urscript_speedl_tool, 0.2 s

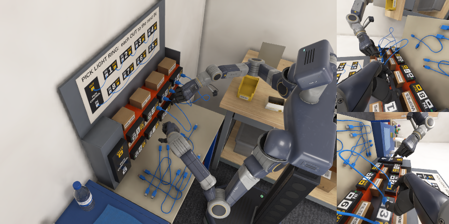R 49 987 953, -76 61 24, -38 -10 -92, 22, tips 16 21 124, 15 72 125, 6 44 74, -10 40 66, -22 40 59. L -14 1013 726, -63 71 33, -46 0 -89, 22, tips 15 -21 124, 15 -72 126, 7 -43 74, -10 -40 66, -21 -39 59. Base. Camera 1280, 1 76 65, 100 -1 0

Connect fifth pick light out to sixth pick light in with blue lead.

speedl(in_tool([0.045, 0.003, -0.081, -0.36, -0.39, 0.36]), a=5) # right
rq_move(196) # right
set_thumb([0.000, 0.000, 0.000]) # right
set_index([0.000, 0.000, 0.000]) # right
set_middle([0.000, 0.000, 0.000]) # right
set_ring([0.000, 0.000, 0.000]) # right
set_little([0.000, 0.000, 0.000]) # right
speedl(in_tool([0.000, -0.002, -0.001, 0.00, 0.00, 0.00]), a=5) # left
rq_move(197) # left
set_thumb([0.000, 0.000, 0.000]) # left
set_index([0.000, 0.000, 0.000]) # left
set_middle([0.000, 0.000, 0.000]) # left
set_ring([0.000, 0.000, 0.000]) # left
set_little([0.000, 0.000, 0.000]) # left
set_base([0.000, 0.000, 0.00])
